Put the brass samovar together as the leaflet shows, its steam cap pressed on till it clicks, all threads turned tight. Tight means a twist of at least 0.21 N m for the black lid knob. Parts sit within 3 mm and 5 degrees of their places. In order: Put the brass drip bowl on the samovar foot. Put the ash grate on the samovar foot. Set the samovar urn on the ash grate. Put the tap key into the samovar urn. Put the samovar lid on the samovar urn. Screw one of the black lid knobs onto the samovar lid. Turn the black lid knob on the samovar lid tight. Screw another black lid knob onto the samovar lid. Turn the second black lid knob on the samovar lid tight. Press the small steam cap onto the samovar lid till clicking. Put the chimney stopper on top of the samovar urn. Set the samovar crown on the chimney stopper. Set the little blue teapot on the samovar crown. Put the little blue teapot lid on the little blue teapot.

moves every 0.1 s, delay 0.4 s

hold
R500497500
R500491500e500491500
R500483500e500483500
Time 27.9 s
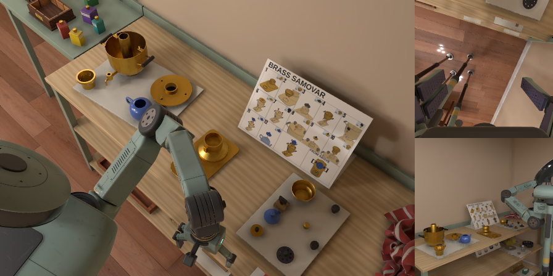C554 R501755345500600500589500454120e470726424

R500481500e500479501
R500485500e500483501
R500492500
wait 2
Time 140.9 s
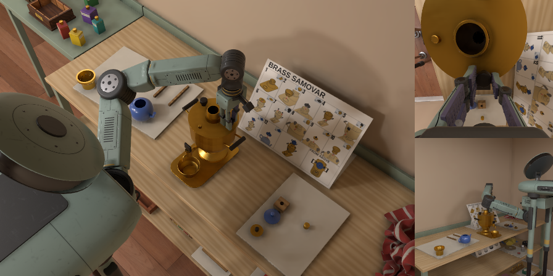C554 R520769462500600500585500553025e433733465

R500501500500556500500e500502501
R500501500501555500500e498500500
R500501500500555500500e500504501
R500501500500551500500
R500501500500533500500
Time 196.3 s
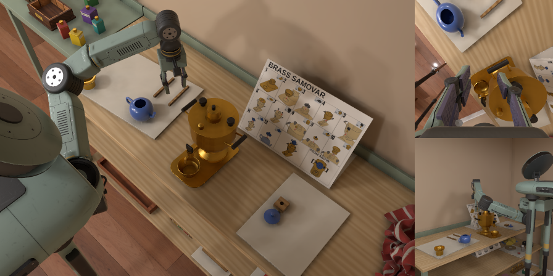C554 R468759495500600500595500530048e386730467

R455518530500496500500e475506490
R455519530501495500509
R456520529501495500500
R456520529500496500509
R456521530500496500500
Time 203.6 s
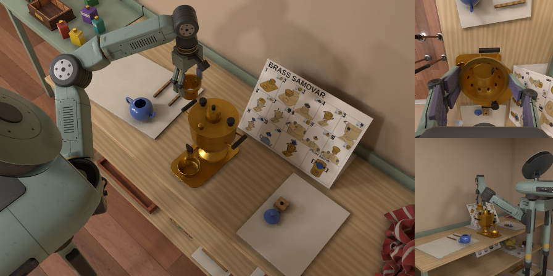C554 R491746481500600500570500571079e410715464

R504510498
hold
hold
hold
R500500500
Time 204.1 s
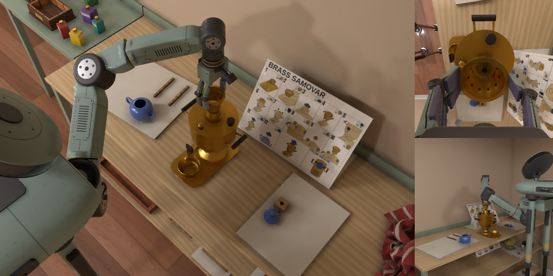C554 R506750471500600500568500573079e420716465

R500502500
R500504500
R500505500
R500505500
R500505500
R499506500
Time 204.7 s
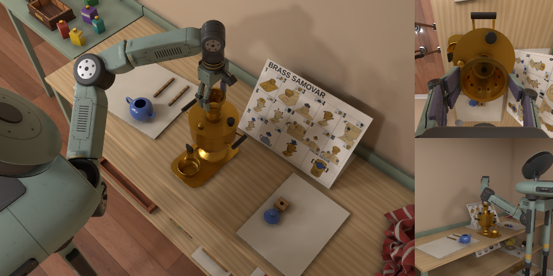C554 R506751471501600500568500573079e420716465

R499506500
R500505500
R501505500
R500506500
R500506500
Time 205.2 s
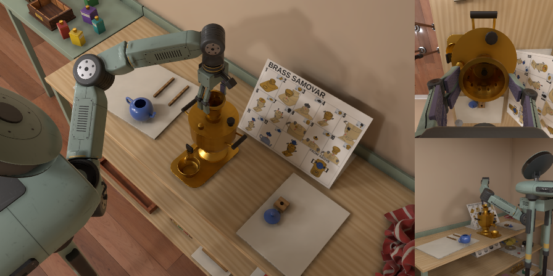C554 R506754471501600500568500573079e419717465

R500505500
R500505500
R500506500
R500505500
R500502500
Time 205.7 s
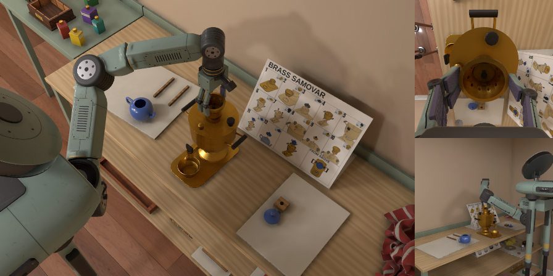C554 R506757471501600500568500573079e418719466

hold
R500500500
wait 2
R500500500501500500513
hold
R500500500500500500500
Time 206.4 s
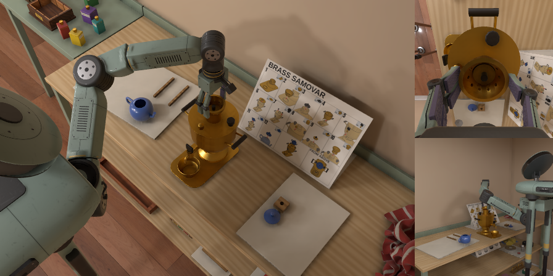C554 R506759471501600500568500573079e418720467

hold
hold
hold
R496488502
R490476506500500500503
R476473515500499500500
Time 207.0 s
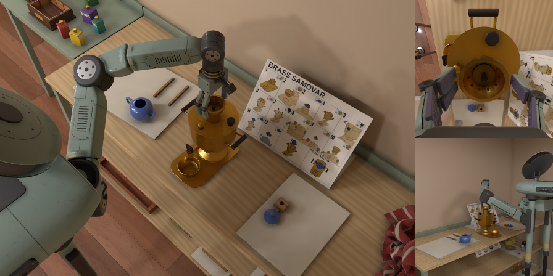C554 R506759471501600501568499573092e418720467

R463479524500498500505
R455490529500498500500
R454501529500498500503
R454512530500498501500
R456519529500498501503
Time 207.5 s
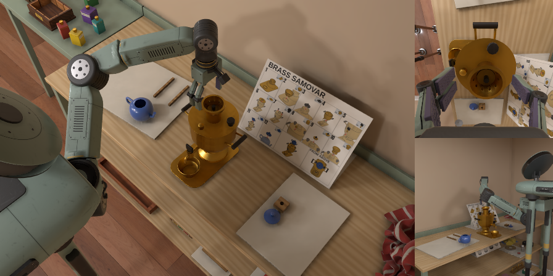C554 R499750476501600501568499574096e415717465

R457525528500498501500
R460528526500498501503
R461533525500498501500
R463536524500498500503
R465538523500498500500
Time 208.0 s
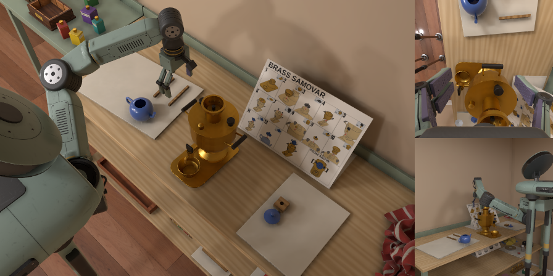C554 R474754491501600501565499576104e394722465

R466539522500498501503e474519495
R468541521500498501500
R468544520500498500500
R470544519500498500500
R473543518500498500500
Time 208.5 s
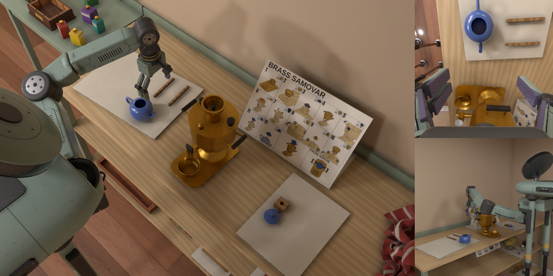C554 R454773503501600500562499578110e376733464

R479537513500498500500
R486528509
R493515505501499501503
R497505502501499501503
R500500500500500500500
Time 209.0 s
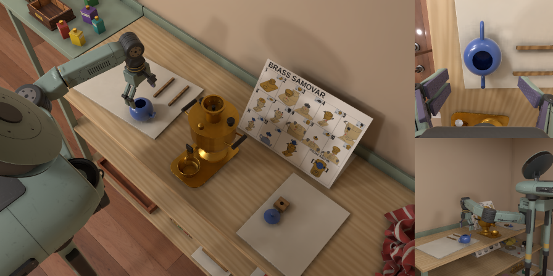C554 R437796513501600500560500580112e365745461

hold
hold
hold
R500510499500500500496
R500521499500500500493
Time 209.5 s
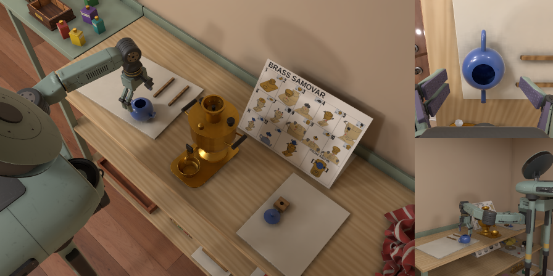C554 R435802514500600500559500581115e363749460

R500528500
R500528500
R500526500
R500522500
R500512500
R500504500501500500497
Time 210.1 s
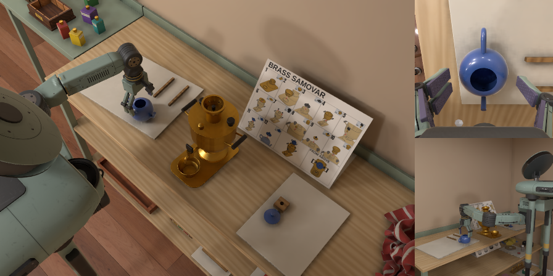C554 R435809514500600500559500581108e362753460

hold
R500500500500500500460
R500500500500500500460
R500500500500500500460
R500500500500500500460
